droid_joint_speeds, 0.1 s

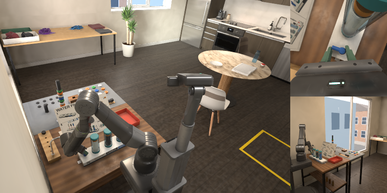R joints -59 53 97 -28 49 143, 389 291 71, 17 -40 -90, -88 -47 4, 43. Torso joints 479. Base. Camera -510 480 1141, 66 -50 -56, -55 -83 8

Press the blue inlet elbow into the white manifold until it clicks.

[0.00, 0.05, 0.00, -0.02, -0.04, 0.03, 0.71, 0.000, 0.000, 0.000, 0.00]
